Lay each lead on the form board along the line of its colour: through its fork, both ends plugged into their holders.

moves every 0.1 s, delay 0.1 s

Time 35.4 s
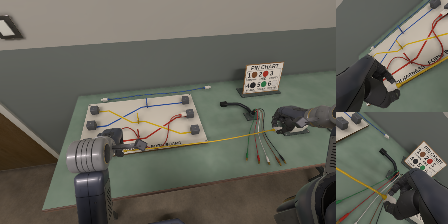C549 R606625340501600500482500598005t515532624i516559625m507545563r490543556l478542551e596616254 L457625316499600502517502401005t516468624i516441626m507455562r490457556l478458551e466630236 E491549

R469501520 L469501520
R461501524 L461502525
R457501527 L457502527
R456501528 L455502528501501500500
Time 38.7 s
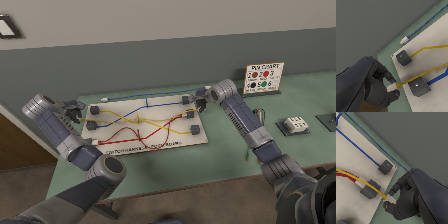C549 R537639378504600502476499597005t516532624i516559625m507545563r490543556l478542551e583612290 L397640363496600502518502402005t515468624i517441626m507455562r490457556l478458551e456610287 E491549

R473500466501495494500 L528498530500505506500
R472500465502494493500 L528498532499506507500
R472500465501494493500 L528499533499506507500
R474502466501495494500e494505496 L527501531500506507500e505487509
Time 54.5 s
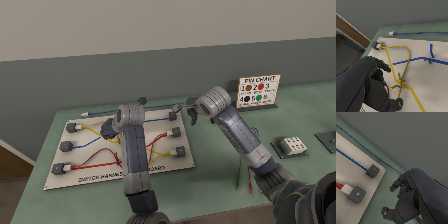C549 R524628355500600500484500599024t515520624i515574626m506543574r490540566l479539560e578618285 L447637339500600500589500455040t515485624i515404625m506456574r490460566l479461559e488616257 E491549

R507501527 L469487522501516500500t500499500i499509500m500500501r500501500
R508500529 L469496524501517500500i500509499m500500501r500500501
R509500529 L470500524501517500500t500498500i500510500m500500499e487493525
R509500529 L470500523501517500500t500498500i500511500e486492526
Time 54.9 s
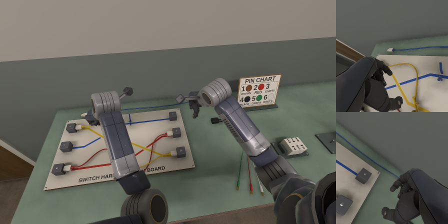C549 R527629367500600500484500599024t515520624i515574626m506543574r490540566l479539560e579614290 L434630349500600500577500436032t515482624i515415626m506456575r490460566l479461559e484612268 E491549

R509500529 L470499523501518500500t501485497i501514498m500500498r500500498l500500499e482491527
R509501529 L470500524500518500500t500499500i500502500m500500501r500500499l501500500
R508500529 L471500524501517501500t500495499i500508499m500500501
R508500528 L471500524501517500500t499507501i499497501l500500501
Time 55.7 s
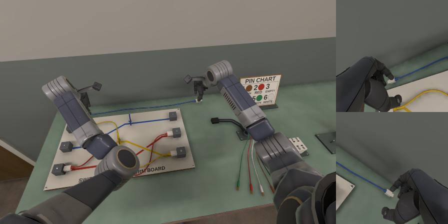C549 R536630394500600500484501599024t515520624i515574626m506543574r490540566l479539560e578602304 L407630371500600500534500406024t515480624i515426626m506457575r490460566l478461560e463602292 E491549

R508520527501501500500 L471520523501512500500
R507527521 L477528518501507500500
R505525514 L485525511
R503517507 L492518506
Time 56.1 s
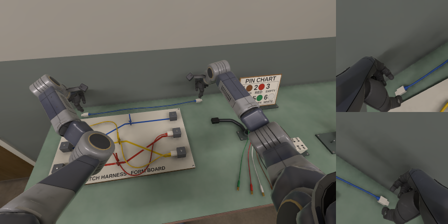C549 R539638406500600499484501599024t515520624i515574626m506543574r490540566l479539560e574598308 L394638381500600499516499401025t515481625i515426625m506456575r490460566l478461560e447596298 E491549

R502508502 L498509502
R501502499
hold
hold
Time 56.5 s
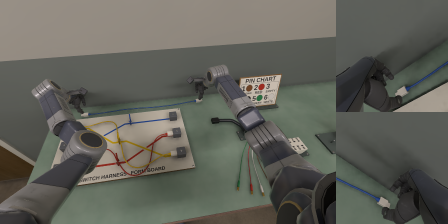C549 R540643409500600500485500599024t515520624i515574626m506543574r490540566l479539560e572598309 L392643383500600500516500401025t515481625i515426625m506456575r490460566l478461560e443596298 E491549

hold
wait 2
R500498498
hold
hold
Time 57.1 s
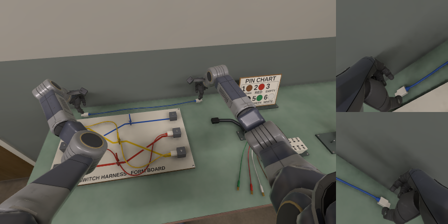C549 R540643409500600500485500599024t515520624i515574626m506543574r490540566l479539560e572598309 L392643383500600500516500401025t515481625i515426625m506456575r490460566l478461560e443596298 E491549

hold
R500510500500499500500t500504501i500494500 L500510499t500494500i500505500
R500520502500498500500 L501520499500499500500
R499523501t500505500i500494500 L501524499500498500500t500494500i500505500
R500520500500499500500t500506500i500494500 L500520499t500495500i500505500
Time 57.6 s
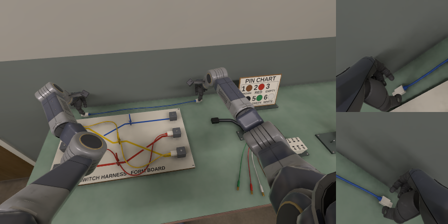C549 R540648409500600500483500599019t515522625i515570626m506543574r490540566l479539560e570599309 L392648383500600500516500401019t515477625i515430626m506457575r490460566l478461560e443597297 E491549

R500513499t500506500i500494500 L500512498t500495500i500505500
R500505499t500505500i500493500 L500505498t500495500i500506500
Rt500505500i501493500 Lt500495500i500506500
Rt500506500i501493500 Lt500495500i500506500
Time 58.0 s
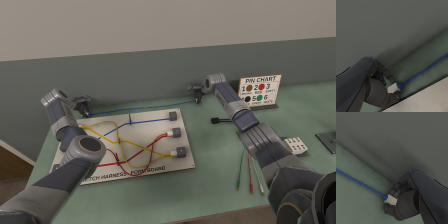C549 R540654410500600500482500598009t515529625i515563626m506543574r490540566l479539560e569600309 L392654383500600500518500402010t515471625i515435626m506457575r490460566l478461560e442599296 E491549

Rt500502499i501497499 Lt500495500i501506500
Rt500508498i501491497m500500499r500500499l500500499 Lt500494498i501507498m500500499l501500499
Rt501514495i502485494m500500497r500500497l501500497 Lt501488495i502512495m500500497r500500497l501500497
Rt502519494i503482493 Lt502482493i503517493
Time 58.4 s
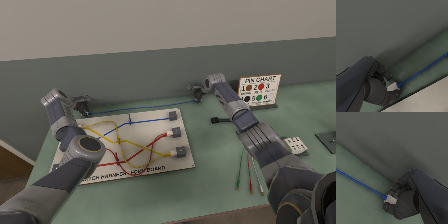C549 R540654410500600500482500598006t515530625i516560626m506543574r490540566l479539559e568600309 L392654383500600500518500402005t515468625i516439626m506456574r490460566l479461560e442599296 E491549

Rm500500497r500500497l501501497 Lm500500497r500500497l501500497
Rm500500497r500500497l501500497 Lm500500497r500500497l501500497
Rm500500497l500500498 Lm500500497
Rm500500497r500500497l500500498 Lm500500497r500500497l500500498
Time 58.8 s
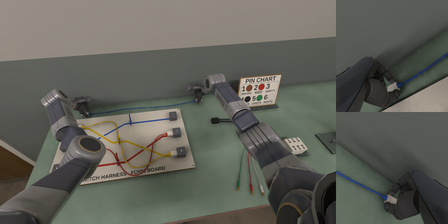C549 R540654410500600500482500598005t515531624i517559626m506544570r491540562l479539555e569600309 L392654383500600500518500402004t515467624i516440625m506456570r490460562l479461556e442599296 E491549

R499494497 L499494497m500500497r500499497l500500498e501496503
R497485495500501500500m500500497r499500497l500501498 L497485495e504494503
R496475492 L496475493501499500500m500500497r500499498l500499498
R495466490500502500500m500500497r500501498l500501498 L494467490501498500500
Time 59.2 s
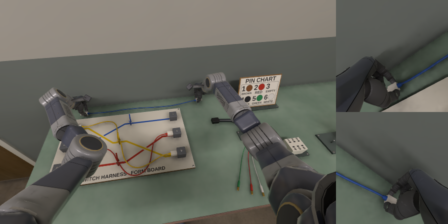C549 R540651409500600500483500599005t515532624i517559626m506544567r490540559l479540553e570600308 L392651382500600500518500402004t515467624i516440625m506456567r490460558l479461553e443598296 E491549

R493462489e509493501 L492462488m500500497r499499498l500499499
R491461488501502500500 L491461487500499500500
R489465483500503500500t503518494m500501498r499501499l500501499 L488465484500499500500
R483471476 L482472478m500499499r500498499l500499499
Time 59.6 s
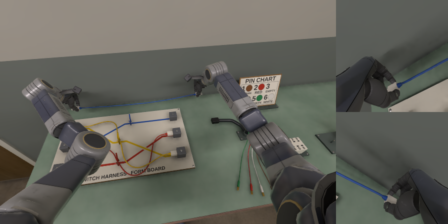C549 R537636405500600501486499599005t515532624i517559626m506544564r491541557l479541551e574599308 L388636378500600501520501402004t515467624i516440625m506456564r490459556l478460552e446596298 E491549

R478481469500502500500 L476481472501500500500
R474492463r500502500 L473491467
R473499462 L472499466e488502498
R474502464499501500500 L474503468499501500500
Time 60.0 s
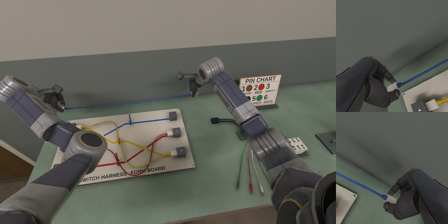C549 R527627392500600501489499599005t516532624i517559626m506545562r490542556l478542551e575602305 L379627366499600502520503402005t515467624i516440625m507455563r490457556l478459551e443596298 E491549

R479503471e497508494 L479503474
R485502480 L485502482
R492501488 L492500490
R497500494 L497499495
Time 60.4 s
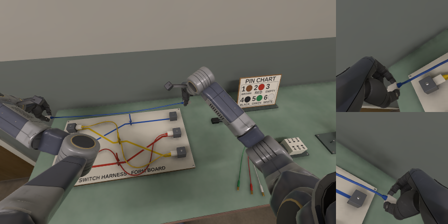C549 R518628379500600501490499600005t516532624i517559626m506545562r490543556l478542551e574607302 L370629355500600502519502402005t515467624i516440625m507455563r490457556l478459551e438597297 E491549

L500499498
hold
hold
hold
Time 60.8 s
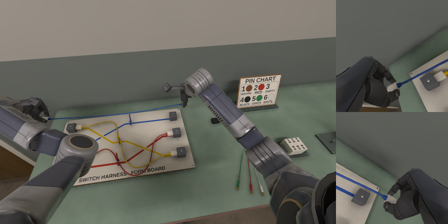C549 R517628378500600500490500599005t516532624i517559626m506545562r490543556l478542551e573607301 L368629354499600502520502402005t515467624i516440625m507455563r490457556l478459551e438598297 E491549

hold
R502500500 Lt503483495
hold
hold
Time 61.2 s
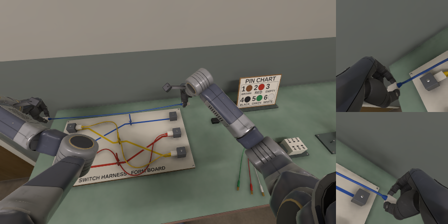C549 R518628378500600500490500599005t516532624i517559626m506545562r490543556l478542551e573607301 L368629354499600501520502402005t516467624i516440625m507455563r490457556l478459551e438598297 E491549

R500499499
hold
hold
R501510499501499499500 L500510499502501500500
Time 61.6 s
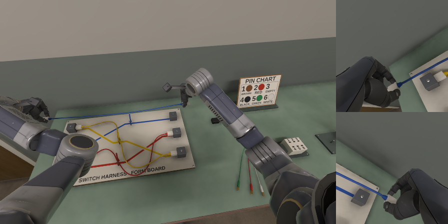C549 R518628378500600500490500599005t516532624i517559626m506545562r490543556l478542551e573607301 L369629354499600501520502402005t516467624i516440625m507455563r490457556l478459551e438598297 E491549

R500521499 L501521498503503500500
R496526498500499499500 L505525496503503501500
R491523498500498499500 L510522495502503501500
R484513496501498499500t504518494 L520513491501503501500
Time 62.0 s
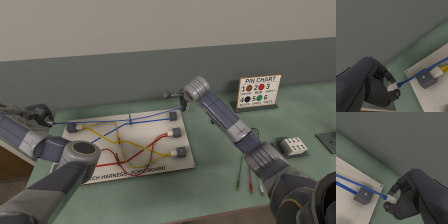C549 R516639378502600501487500599005t516532624i517559626m506545562r490543556l478542551e572611298 L371639353499600505515505401005t516467624i516440625m507455563r490457556l478459551e440603293 E491549

R478504495501498498500 L528504486501502502500e526515489
R474500494501496496500 L535500481500503504500e532518485
R473499494502495494500e487491514 L538499477500505506500e533521478
R472499494502495494500 L539500475499506506500
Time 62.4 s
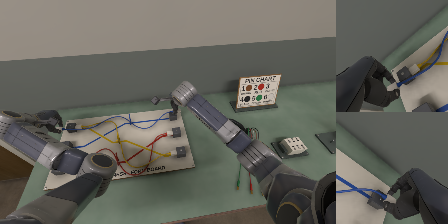C549 R506640376506600502483499599005t518532624i517559626m506545562r490543556l478542551e568610301 L383640347494600506511507401005t516467624i516440625m507455563r490457556l478459551e450609288 E491549

R472499494501495494500 L539500475499506506500
R473501494501494494500 L538501476499506506500
R475503495502495494500 L535504478499505505500
R484511496502497496500 L523513486499503503500
